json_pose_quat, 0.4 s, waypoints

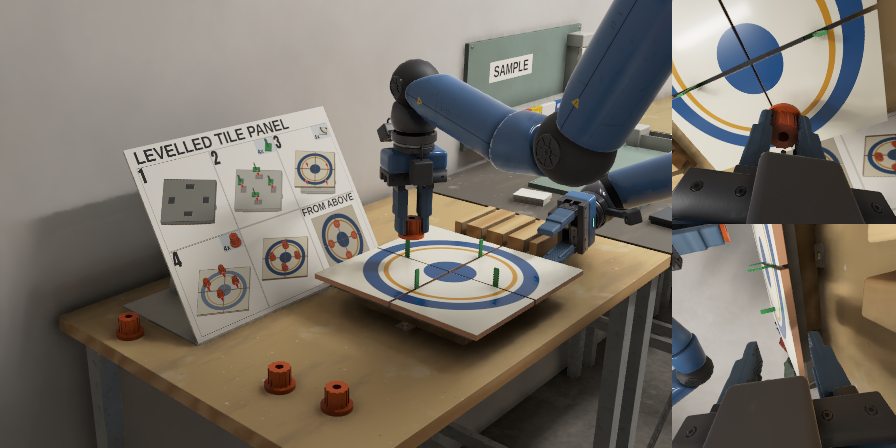R 403 -103 70, -1 98 -18, 0 -18 -98, 52. L 545 87 125, -1 0 -100, 55 84 0, 27. Base. Camera -206 1079 579, 64 -69 -34, -74 -68 0
{"right": {"position": [0.403, -0.103, 0.070], "rotation": [0.639, -0.769, -0.001, 0.003], "gripper": 0.052}, "left": {"position": [0.545, 0.087, 0.125], "rotation": [0.004, -0.285, -0.958, 0.000], "gripper": 0.027}, "base": [0.000, 0.000, 0.000]}

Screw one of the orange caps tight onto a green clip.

{"right": {"position": [0.403, -0.102, 0.071], "rotation": [0.640, -0.768, -0.002, 0.003]}, "left": {"position": [0.552, 0.075, 0.117], "rotation": [0.001, -0.269, -0.963, 0.002], "gripper": 0.000}}
